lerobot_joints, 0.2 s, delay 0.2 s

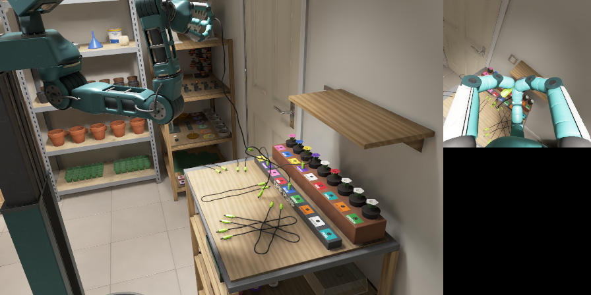R joints 36 79 109 97 -103 112, 540 -68 679, 90 28 -33, 29 -96 -1, 2, tips 0 -14 138, 4 2 137, -8 4 137. Torso joints 734. Base. Camera 255 -1185 808, 23 87 -43, 96 -28 -5
{"j1.pos": 36.4, "j2.pos": 79.3, "j3.pos": 109.2, "j4.pos": 97.2, "j5.pos": -103.1, "j6.pos": 111.8, "grip.pos": 1, "thumb_x.pos": 0.0, "thumb_y.pos": -14.3, "thumb_z.pos": 138.0, "index_x.pos": 3.9, "index_y.pos": 2.2, "index_z.pos": 137.1, "middle_x.pos": -7.5, "middle_y.pos": 4.3, "middle_z.pos": 137.5, "t1.pos": 734.4, "forward.pos": 0.0, "left.pos": 0.0, "turn_left.pos": 0.0}

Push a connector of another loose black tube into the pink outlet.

{"j1.pos": 32.6, "j2.pos": 77.3, "j3.pos": 105.5, "j4.pos": 91.9, "j5.pos": -104.8, "j6.pos": 106.2, "grip.pos": 0, "thumb_x.pos": 0.0, "thumb_y.pos": -9.3, "thumb_z.pos": 134.9, "index_x.pos": -1.2, "index_y.pos": -0.8, "index_z.pos": 133.1, "middle_x.pos": -1.5, "middle_y.pos": 0.3, "middle_z.pos": 133.4, "t1.pos": 734.4, "forward.pos": 0.1, "left.pos": 0.0, "turn_left.pos": 0.0}
